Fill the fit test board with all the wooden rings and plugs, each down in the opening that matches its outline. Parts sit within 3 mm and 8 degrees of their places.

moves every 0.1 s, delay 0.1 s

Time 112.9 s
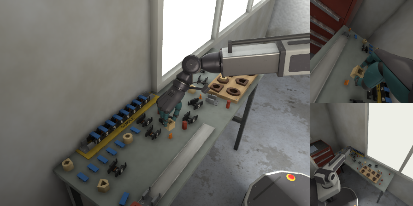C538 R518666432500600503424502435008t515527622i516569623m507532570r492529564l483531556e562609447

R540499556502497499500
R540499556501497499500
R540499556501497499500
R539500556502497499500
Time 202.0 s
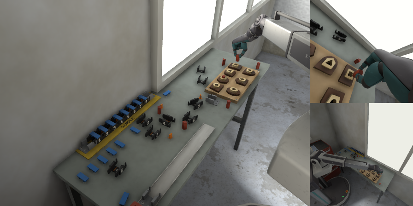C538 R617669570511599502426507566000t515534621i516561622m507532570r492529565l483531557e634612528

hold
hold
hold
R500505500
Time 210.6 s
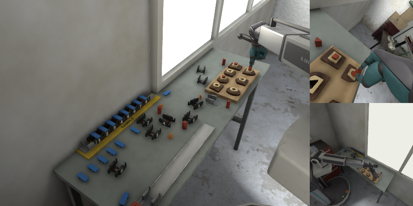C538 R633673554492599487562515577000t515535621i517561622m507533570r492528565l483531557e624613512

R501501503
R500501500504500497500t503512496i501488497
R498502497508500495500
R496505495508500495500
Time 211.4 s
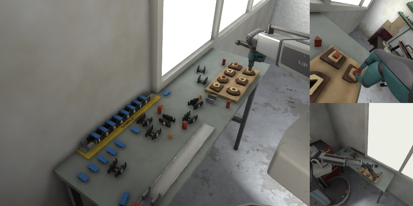C538 R633677553499600499562502578000t517535622i516561622m507533570r492528565l483531557e621619506

hold
R500501500
hold
hold
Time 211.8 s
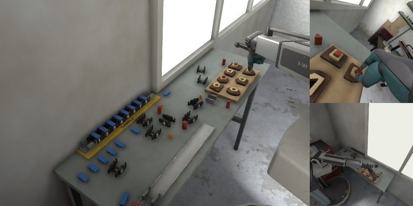C538 R633679553499600499562502578000t517535622i516561622m507533570r492528565l483531557e621621506

hold
R499499500t500506498i501494499r500500499
Rt499500500i500499500r500500501
Rt500499500i500501500r499500500
R500499501r500500499
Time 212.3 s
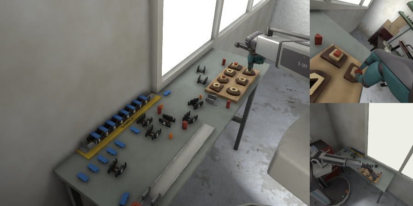C538 R633679553499600499562502578000t516534622i516562622m507533570r492528565l483531557e620621506

Rt501500499i500501500r500500499
Rt501499499i500501500
Rt500495500i499505501m500500501r500500501
Rt499493500i499506500m500502505r500500503l499501504
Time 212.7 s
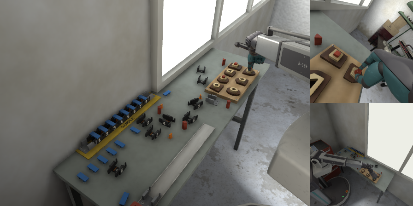C538 R633679553499600499562502578000t517533621i516563622m507533570r492528565l483531557e621621506

Rm500501510r499502506l499500505
Rt499497500i500502500m500500509r499502506l500500509
R499497499i500501500m500501509r500502506l500500506
R496488497500501500500m499502507r500502504l500500506
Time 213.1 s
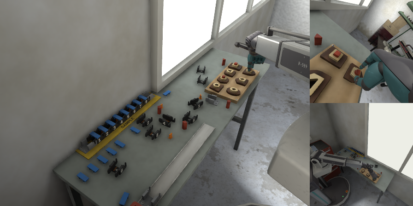C538 R633679553499600499562502578010t516527621i515569623m507534579r491530571l482531562e621621506

R490481491r500501503l500501506
R480482480500502500500m500501503r500501503
R470488468500503500500r500500502
R462492460500504500500m500501501
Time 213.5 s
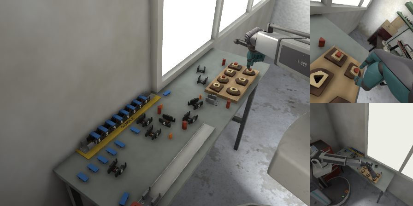C538 R628673549499600499563502577011t516526622i515569623m506536586r491532577l482532569e617615501

R456495454500505500500
R455497453500505500500
R454497452499505500500
R454497453499504500500
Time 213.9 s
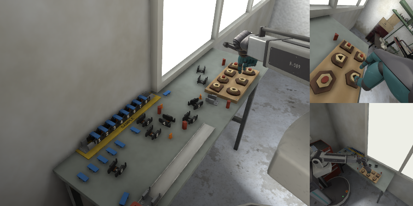C538 R611670530499600500569501573011t516526622i515569623m506536587r491532578l482532570e601613484

R454498453499504500500
R454499452499505500500
R455500453499505500500
R454500452499505500500
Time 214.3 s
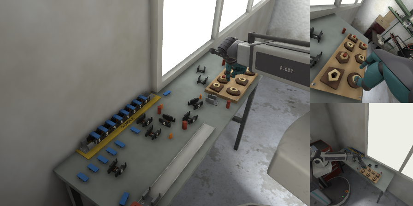C538 R592668509500600500573500568011t516526622i515569623m506537587r491532578l482532570e585611466

R454501453499504501500
R454502453499504501500
R454503453499505500500
R454503453499505500500
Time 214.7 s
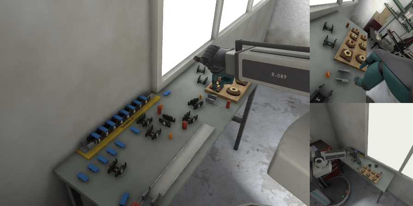C538 R573668489500600501578500563011t516526622i515569623m506537587r491532578l482532570e569611449

R454504453498505501500
R455505453498505501500
R455505454499504500500
R458505457499504500500
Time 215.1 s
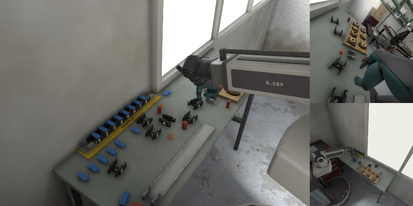C538 R554670468500600501582500557011t516526622i515569623m506537587r491532578l482532570e552612434

R462505462498504501500
R470505470498503501500
R476505476499502500500
R482508483499502500500
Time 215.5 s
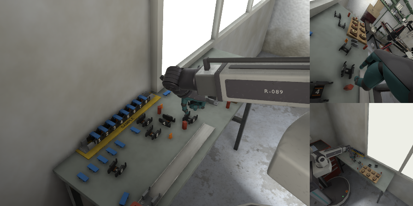C538 R539671452500600500585499553011t516526622i515569623m506537587r491532578l482532570e538614422

R488508489
R494505496
hold
R500500501
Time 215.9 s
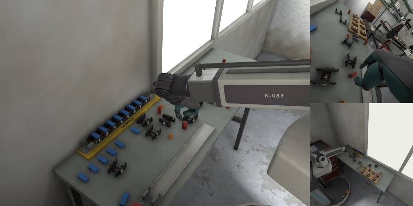C538 R533674446501600500586499551011t516526622i515569623m506537587r491532578l482532570e532616418

hold
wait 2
R501500502
hold
hold
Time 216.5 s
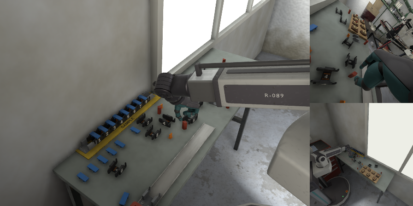C538 R533674446500600500586500551011t516526622i515569623m506537587r491532578l482532570e532616418

hold
R501508502t499501501i500498500
R501517503t499504501i500495500
R501521502t500504500
R501519501t500506500i501495500
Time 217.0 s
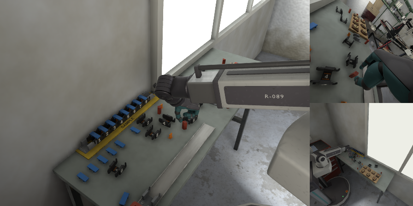C538 R533678446500600500586500551010t515527622i515567623m506537587r491532578l482532570e532619419

R500511501t500505499i501495499
Rt500505500i501495499
Rt500504500
Rt500499500i499507501
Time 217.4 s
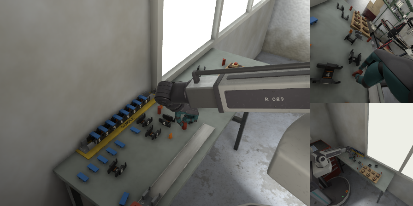C538 R533683446500600500586500551001t515533622i516561622m506537587r491532578l482532570e532623419

Rt500504498i499502500m500499499r500499499
Rt501509496i500495499m500498496r500499496l501500497
Rt501512496i501490498l502499496
Rt501509497m500498496r500499496
